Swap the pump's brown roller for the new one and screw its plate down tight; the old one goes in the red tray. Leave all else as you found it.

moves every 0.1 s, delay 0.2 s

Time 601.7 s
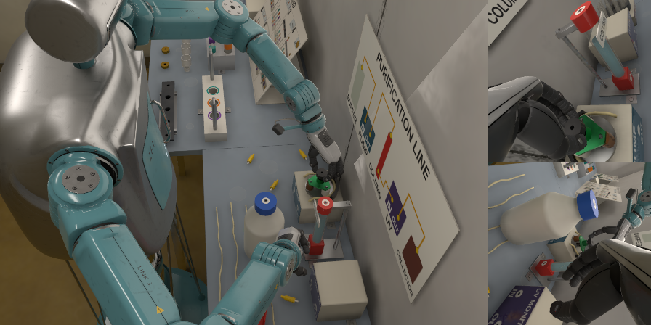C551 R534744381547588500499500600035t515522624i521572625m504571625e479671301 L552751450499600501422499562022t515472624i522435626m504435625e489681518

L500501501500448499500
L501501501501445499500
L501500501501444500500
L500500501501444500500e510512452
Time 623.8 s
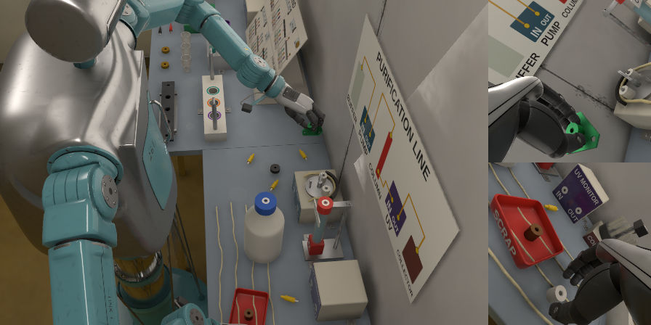C551 R499780342503599486597500523040t515520624i521575625m504575625e450685293 L546742484545589501422539550014t514470624i521442625m504440625e458685546

Rt500504500i500496500m500495500
Rt500504500i500496500m500495500
Rt499504500i500496500m500495500
Rt499504500i500496500m500495500
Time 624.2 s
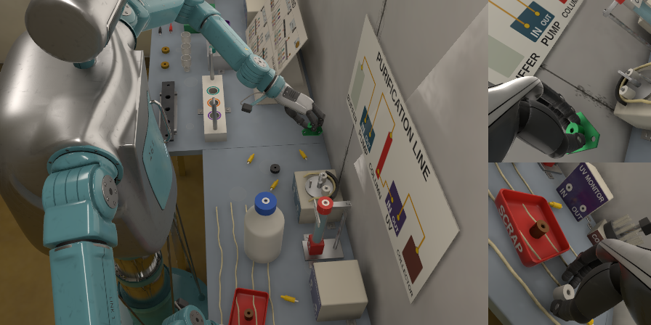C551 R499784342503599486597500523030t516524624i521570625m504568625e450687293 L546742484545589501422539550014t514470624i521442625m504440625e458685546

Rt500504500i500496500m500495500
Rt500505500i500496500m500495500
R500499500t500502500i500496500m500497500
R500493500t500499500i500496501m500500499
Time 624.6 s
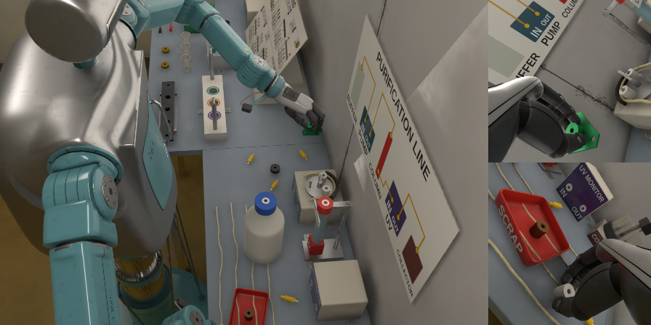C551 R499784342503599486597500523019t515529624i521564625m504562626e450687293 L546742484545589501422539550014t514470624i521442625m504440625e458685546

R502487500501499500500i500496500
R510483503501496500500i500495500
R519481506501491500500t500503500i500498500m500499500
R528478513501486500500t501508498i500497499m500498500
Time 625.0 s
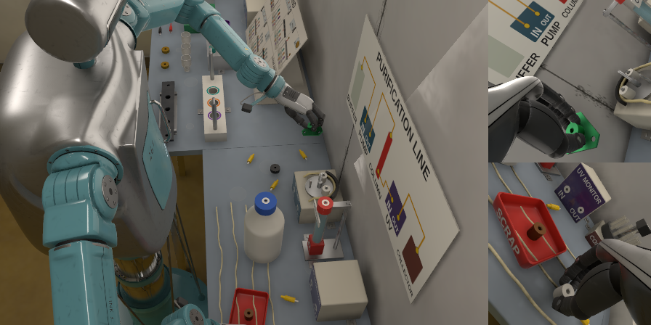C551 R499781342504599487597500524017t515528625i521560626m504561625e450685293 L546742484545589501422539550014t514470624i521442625m504440625e458685546

R533475518501482500500t501510497i499496498
R533473524502480500500t501508498m500498499
R530473529502480499500t500508498i499495498m500497498
R527473534501480499500t500508498i500494498
